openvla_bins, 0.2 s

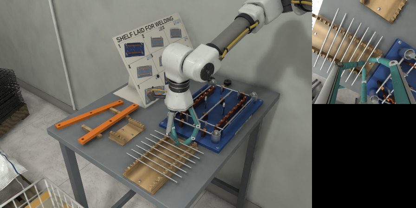R 72 123 928, 3 84 55, 63 -44 64, 18, tips 0 -2 198, 19 11 200, -19 11 200. Base. Camera 640, -3 -84 -55

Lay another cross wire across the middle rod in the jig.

129 115 122 126 127 129 5 128 128 128 128 128 128 128 128 128 128 128 128
